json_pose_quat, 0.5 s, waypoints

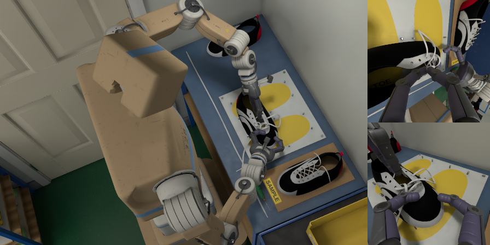R 423 -7 48, 63 63 -46, 65 -75 -12, 34, tips 0 -26 130, 0 25 131. L 410 70 91, -1 -60 -80, 2 -80 60, 0, tips 0 3 147, 0 -8 148. Base. Camera 51 -580 1660, 5 43 -90, 92 -37 -12
{"right": {"position": [0.423, -0.007, 0.048], "rotation": [0.232, -0.811, -0.269, -0.466], "gripper": 0.034, "thumb": [0.000, -0.026, 0.130], "index": [0.000, 0.025, 0.131]}, "left": {"position": [0.410, 0.070, 0.091], "rotation": [0.314, 0.949, 0.006, -0.007], "gripper": 0.000, "thumb": [0.000, 0.003, 0.147], "index": [0.000, -0.008, 0.148]}, "base": [0.000, 0.000, 0.000]}

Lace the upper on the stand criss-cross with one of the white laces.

{"right": {"position": [0.423, -0.008, 0.045], "rotation": [0.230, -0.810, -0.270, -0.466]}, "left": {"position": [0.412, 0.033, 0.127], "rotation": [0.407, 0.862, 0.270, -0.134], "thumb": [0.000, -0.009, 0.141], "index": [0.000, 0.010, 0.139]}}
